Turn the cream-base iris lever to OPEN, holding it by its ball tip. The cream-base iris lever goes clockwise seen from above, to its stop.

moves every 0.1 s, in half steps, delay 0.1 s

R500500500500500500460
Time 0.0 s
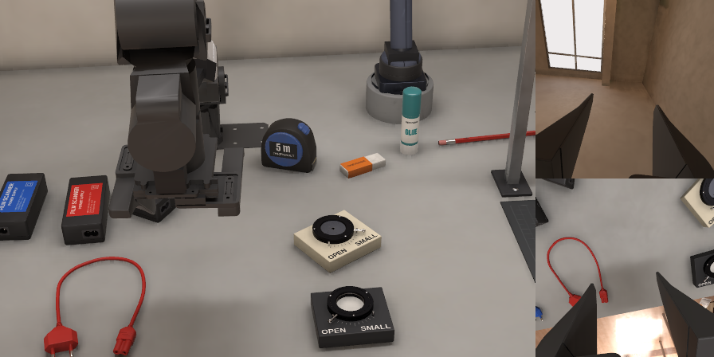C534 R474642445501600501600499505075 L628537467515502401599492515075

R512500503500492500460
R528502510500480500460
R548504515500466500476
R564506522500452500500
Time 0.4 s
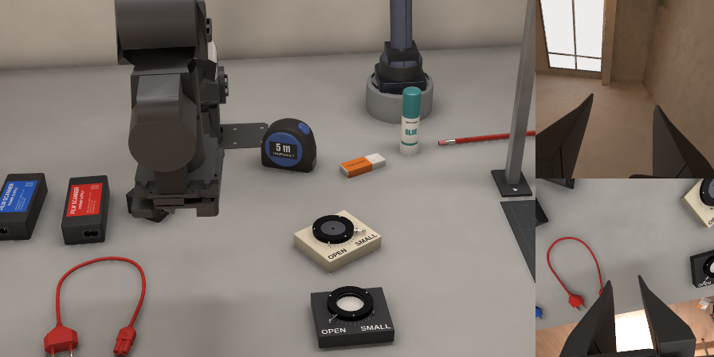C534 R475642446501600501600499508020 L628537467515502401599492515075

R578506526498442499500
R581500523494436500500
R581496521492434500500
R579496520492434500500
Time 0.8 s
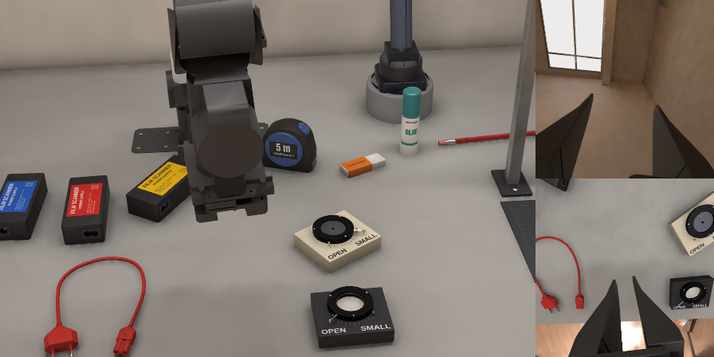C534 R486644450500600504595498532020 L628537467515502401599492515075

R579500520492434498500
R578504520492434498500
R576506519494434498500
R576506519492434498500
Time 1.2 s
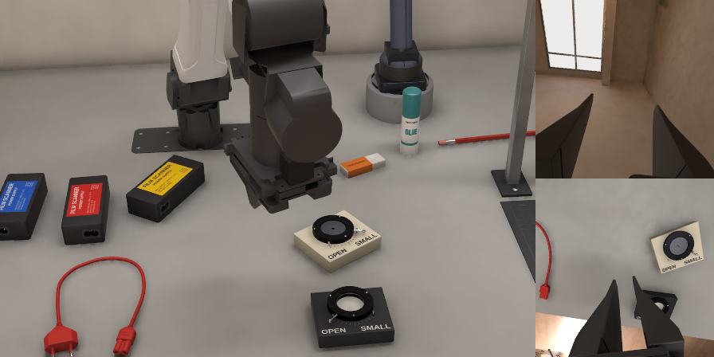C534 R496645453500600504584498554020 L628537467515502401599492515075

R576508517492434498500
R578510518492434498500
R576514517492434498500
R574518517492434498500
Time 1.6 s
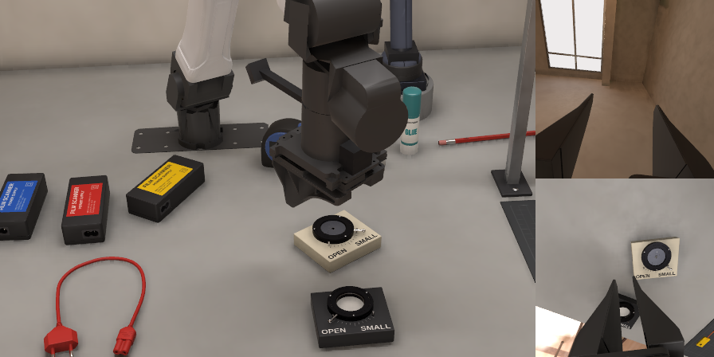C534 R508647457500600503564498577020 L628537467515502401599492515075

R572526516494434500500
R568536515494432500500
R561544511496436501500
R548552507496440501500
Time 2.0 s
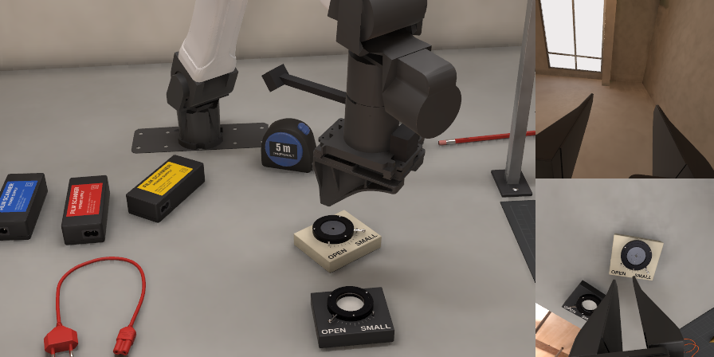C534 R518650460501600501541499591020 L628537467515502401599492515075

R532554503498450501500
R519550497498462501500
R510542494
R507532491499482502500
